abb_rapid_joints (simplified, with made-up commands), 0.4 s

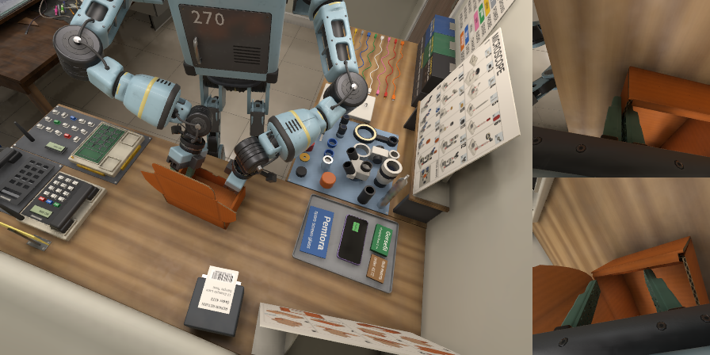R joints 88 15 -113 95 46 -85 37, 480 -103 868, 46 -32 -83, -69 45 -56, 63. L joints 70 22 -82 79 78 -72 -57, 460 58 838, -10 -27 -96, 94 -35 0, 3. Torso joints 509. Base. Camera 907 141 1612, -53 2 -85, -7 100 7
T_ROB_R: MoveAbsJ [88.4,14.6,-113.4,94.6,46.3,-84.9,36.7], v10, fine, tool0;
T_ROB_R: g_MoveTo 62.5;
T_ROB_L: MoveAbsJ [70.1,22.3,-81.9,78.9,77.8,-71.8,-57.0], v10, fine, tool0;
T_ROB_L: g_MoveTo 2.6;
Set_torso [508.6];
Set_base [0.0,0.0,0.0];

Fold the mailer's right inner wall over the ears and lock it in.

T_ROB_R: MoveAbsJ [88.1,15.0,-116.8,97.9,40.0,-84.2,37.0], v40, fine, tool0;
T_ROB_L: MoveAbsJ [70.1,22.3,-81.9,78.6,77.8,-71.8,-56.9], v10, fine, tool0;
T_ROB_L: g_MoveTo 0.2;
